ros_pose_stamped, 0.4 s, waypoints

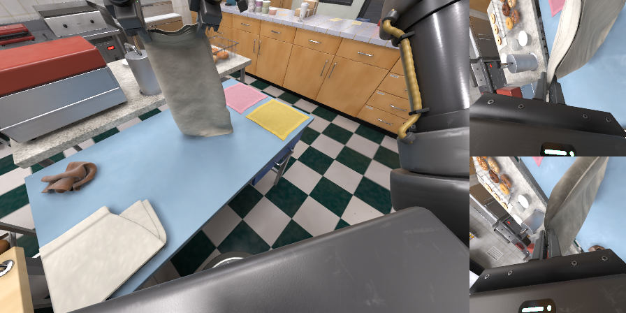R 736 -62 1283, 61 28 -74, -77 0 -63, 5. L 736 92 1283, 64 -5 -77, -77 0 -64, 7. Base. Head -14 52. Camera 124 -19 1423, 60 -15 -78, -25 -97 0
right_pose: {position: {x: 0.7364, y: -0.0616, z: 1.2828}, orientation: {x: -0.692, y: 0.626, z: -0.141, w: 0.330}}
right_gripper: {position: 0.0054}
left_pose: {position: {x: 0.7359, y: 0.0925, z: 1.2828}, orientation: {x: -0.660, y: 0.671, z: -0.255, w: 0.222}}
left_gripper: {position: 0.0067}
base: {forward: 0.0000, left: 0.0000, turn_left: 0.000}
head: {pan: -0.250, tilt: 0.902}

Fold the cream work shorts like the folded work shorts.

right_pose: {position: {x: 0.7072, y: -0.0499, z: 1.2619}, orientation: {x: -0.696, y: 0.635, z: -0.124, w: 0.312}}
right_gripper: {position: 0.0000}
left_pose: {position: {x: 0.7096, y: 0.1050, z: 1.2569}, orientation: {x: -0.667, y: 0.677, z: -0.236, w: 0.202}}
left_gripper: {position: 0.0074}
base: {forward: 0.0000, left: 0.0000, turn_left: -0.001}
